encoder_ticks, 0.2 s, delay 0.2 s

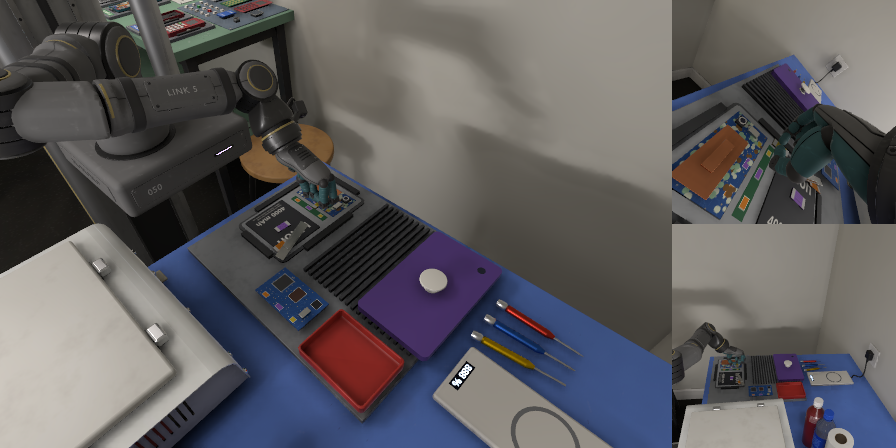R joints 54 80 84 135 -130 77 93, 444 115 39, 9 0 -100, 99 -5 9, 0, tips 15 29 90, 16 44 91, 5 38 55. Torso joints 472. Base. Camera 807 -229 501, -48 51 -71, 75 67 -3
2660,2956,3005,3588,570,2927,3107,0,15,29,90,16,44,91,5,38,55,472,0,0,2048

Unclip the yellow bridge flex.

2759,2965,2963,3640,517,2882,3090,0,15,31,89,16,41,89,5,38,55,471,0,0,2048
